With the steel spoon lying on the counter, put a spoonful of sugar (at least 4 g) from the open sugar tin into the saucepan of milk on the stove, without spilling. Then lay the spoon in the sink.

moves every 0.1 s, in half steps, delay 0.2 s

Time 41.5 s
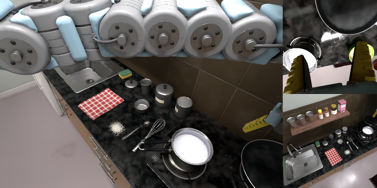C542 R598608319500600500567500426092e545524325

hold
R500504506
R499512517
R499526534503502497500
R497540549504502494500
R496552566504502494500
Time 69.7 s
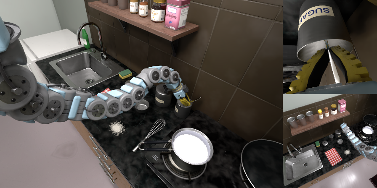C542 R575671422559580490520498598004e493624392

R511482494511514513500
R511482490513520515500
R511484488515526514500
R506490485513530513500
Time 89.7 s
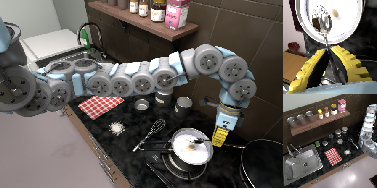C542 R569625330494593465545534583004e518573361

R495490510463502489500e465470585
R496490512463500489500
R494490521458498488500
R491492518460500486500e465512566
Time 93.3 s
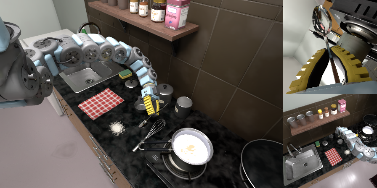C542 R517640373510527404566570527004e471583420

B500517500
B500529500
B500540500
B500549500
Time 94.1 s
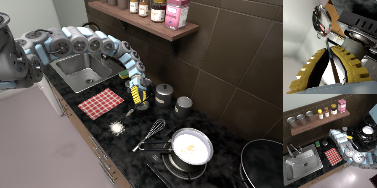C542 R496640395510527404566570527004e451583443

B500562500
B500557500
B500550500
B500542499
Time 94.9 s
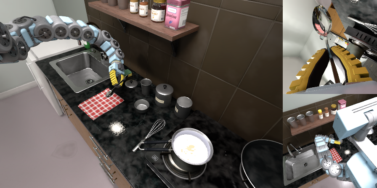C542 R468640427510527404566570527004e422583474

hold
hold
hold
hold
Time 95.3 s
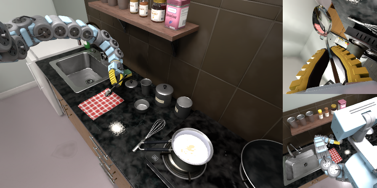C542 R468640427510527404566570527004e422583474

R492504509503500501500
R482508521506502500500
R468514538513504500500
R457522550518504503500
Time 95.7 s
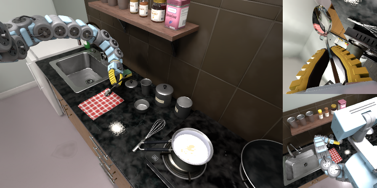C542 R466641429510529405566570528004e421582475

R445528564520506504500
R436530576524508503500e466486526
R434532581526508502500
R431534577527508504500
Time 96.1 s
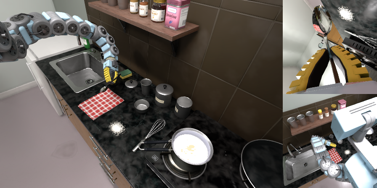C542 R454647443506543410566566536004e416579480

R435532578527508504500
R434532581527508504500
R433532579527508504500e470490516
R433532579527508504500e466490513
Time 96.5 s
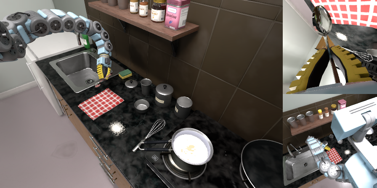C542 R439654460500559419567560544004e409575485

R433534579528508503500e468492511
R434532582528508503500
R434532581528506501500
R434532581528506501500
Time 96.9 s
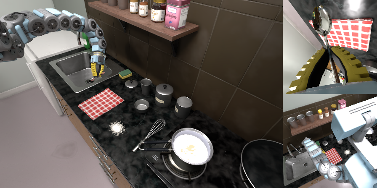C542 R424661477494574432568553552004e401575489

R434534581528508503500
R436536580529508505500e463514504
R434538574531508505500e454520494
R429544567532508502500e460510494
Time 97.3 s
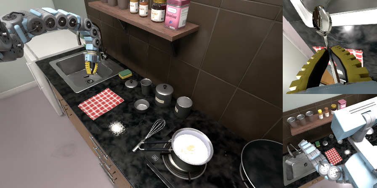C542 R409669495490585448569544557004e394576491

R428548563535510503500e456510483
R425550560537510505500e460510480
R426554556537510503500
R429554559537510503500
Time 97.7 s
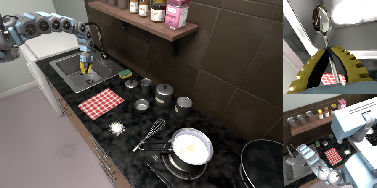C542 R393679509484594471572531562004e384580489

R426554558539510504500e478512490
R431554554537510505500e467526483
R445558552535510503500e468542487
R462566544530508503500e470556487
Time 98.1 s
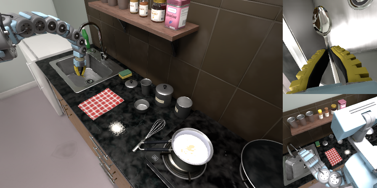C542 R377691521480598497576518563004e377584488

R482574535526506502500e485564492
R495578529523506501500e494574494
R508582525519506500500
R509584520517504501500
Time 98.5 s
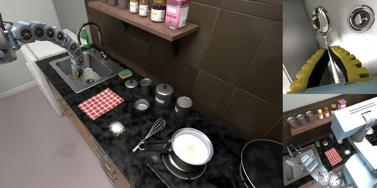C542 R371707530479596516579508561004e373599487

R513580521517504501500
R512572517515504501500
R508560512513502500500
R505544509508502499500
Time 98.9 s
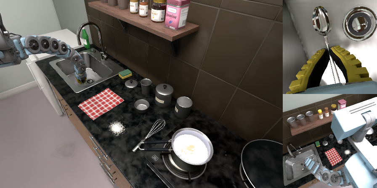C542 R373725534478594525580503559004e373620483

R501528504504502501500
R502512506
hold
R501504497
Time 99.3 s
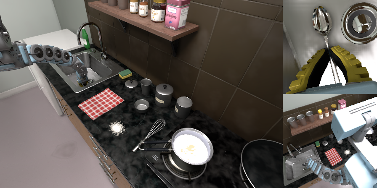C542 R373731535478593529581501558004e375628480

hold
hold
hold
hold
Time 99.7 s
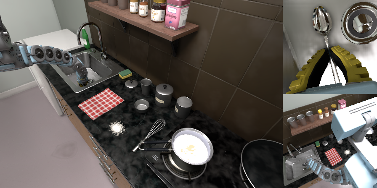C542 R373732535478593529581500558004e375629480

R502500499
R504500501
hold
hold
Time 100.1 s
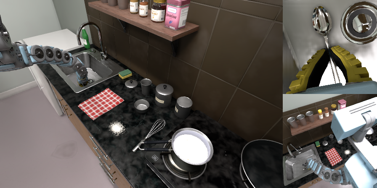C542 R373732535478593529581500558004e375629480

hold
R500502500
R500506500
R500510500
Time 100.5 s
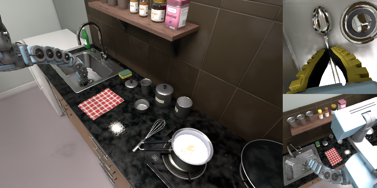C542 R373732535478593529581500559004e375629480

R500510500
R500500500
hold
hold
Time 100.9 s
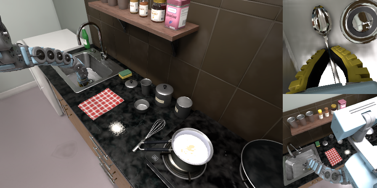C542 R373733535478593529581500558004e375631479

hold
hold
hold
R500500500500500500529
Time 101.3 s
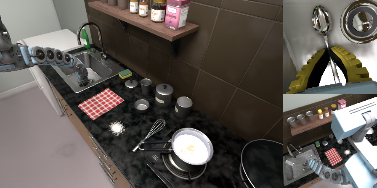C542 R373733535478593529581500558004e375631479

hold
hold
R501500502
hold
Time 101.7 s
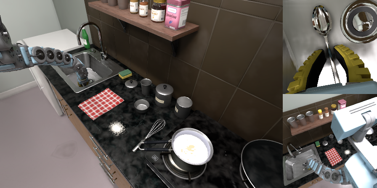C542 R373733535478593529581501558035e375631479

R501490502
R500478500
R501454502
R499434498499500498500
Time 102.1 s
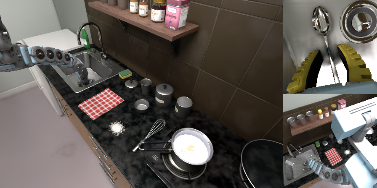C542 R374731535478593530581500558036e375628480

R496416501
R494416496e490408509
R493418492e496412501
R491418492e507410502
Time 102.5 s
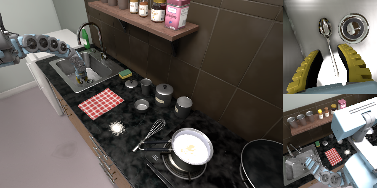C542 R374714535479593531581499558036e373608483

R495416497e515412499
R497426497
R496442495
R499458496e516458497
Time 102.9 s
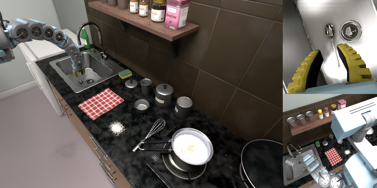C542 R372696534479593530581499558036e375589482

R500478500e514476504
Re506494504
hold
hold
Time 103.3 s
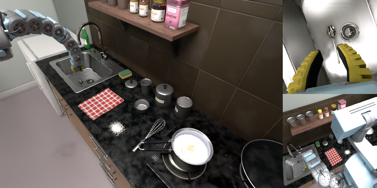C542 R372691533479593530581500558036e378584482

hold
hold
R498500501
hold
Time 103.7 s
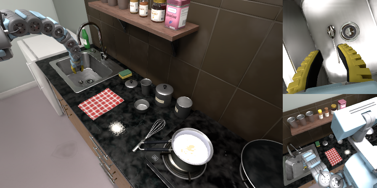C542 R372691533479593529581500558036e378584482

hold
hold
hold
hold
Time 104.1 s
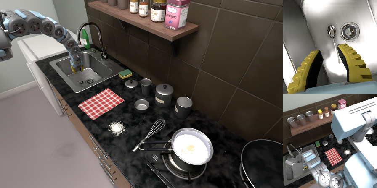C542 R372691533479593529581500558036e377584482

hold
hold
hold
hold
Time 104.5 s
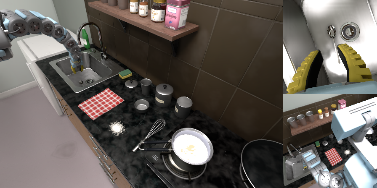C542 R372691533479593530581500558036e377584482

hold
hold
hold
hold
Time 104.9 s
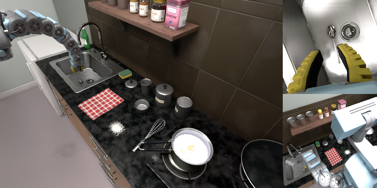C542 R372691533479593529581500558036e377584482

hold
hold
hold
hold
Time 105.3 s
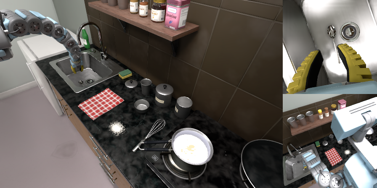C542 R372691533479593529581500558036e377584482

done
